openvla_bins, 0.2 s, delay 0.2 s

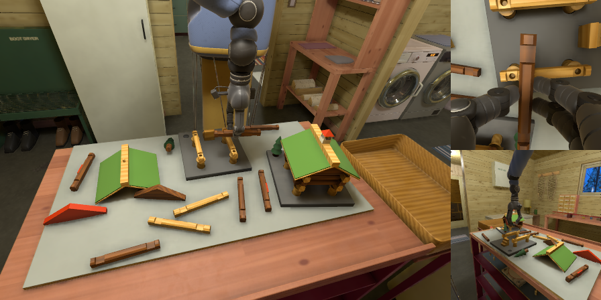R 35 -68 791, -4 76 65, -11 -65 75, 13, tips 0 -18 177, 15 17 178, -15 18 178. Base. Camera 617, 5 -76 -65

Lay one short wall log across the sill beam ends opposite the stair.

111 140 124 129 124 123 0 128 128 128 128 128 128 128 128 128 128 128 128
